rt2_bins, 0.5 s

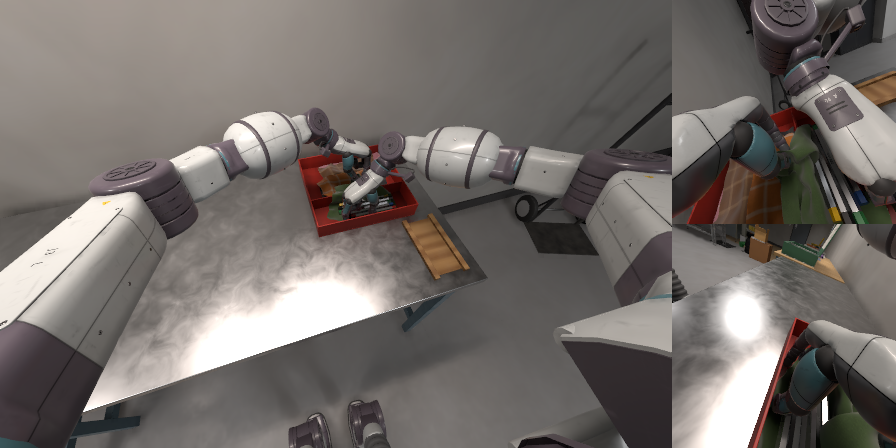R 613 -212 26, -21 1 -98, -1 100 1, 35, tips 20 18 154, 22 94 155, 9 54 86. L 745 -254 81, -18 -16 -97, -14 98 -13, 0, tips 20 -48 151, 25 -66 153, 8 -56 79. Base. Head -14 54. Camera 163 -18 673, 56 -14 -81, -25 -97 0

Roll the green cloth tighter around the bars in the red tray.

0 127 127 128 127 128 128 151 129 118 128 127 135 128 128 128 134 128 128 128 128 128 128 255 128 128 128 128 128 128 128 128 128 128 128 128 128 128
